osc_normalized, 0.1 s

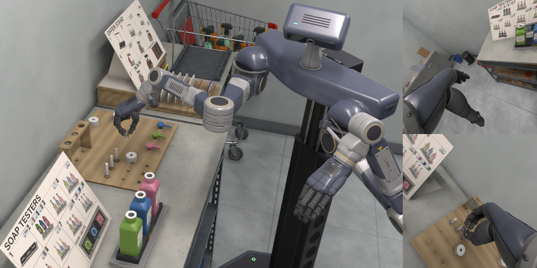R 465 -407 207, 2 -1 -100, 87 -49 2, 9, tips 15 35 124, 24 61 125, 7 57 125, -10 42 58, -21 41 53. L 349 351 380, 0 0 -100, -100 0 0, 96, tips 15 12 123, 21 -106 124, 4 -106 125, -13 -107 122, -28 -104 102. Base. Camera 1238 943 1286, -52 -63 -57, -80 60 6

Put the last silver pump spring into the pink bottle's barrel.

[0.032, 0.168, 0.038, -0.001, -0.007, 0.080, 1.00, 0.000, 0.000, 0.000, 0.000, 0.000, 0.000, 0.000, 0.000, 0.000, 0.000, 0.000, 0.000, 0.000, 0.000, 0.000, 0.000, 0.000, 0.000, 0.000, 0.000, 0.000, -1.00, 0.000, 0.000, 0.000, 0.000, 0.000, 0.000, 0.000, 0.000, 0.000, 0.000, 0.000, 0.000, 0.000, 0.000, 0.000, 0.000, 0.000, 0.000]
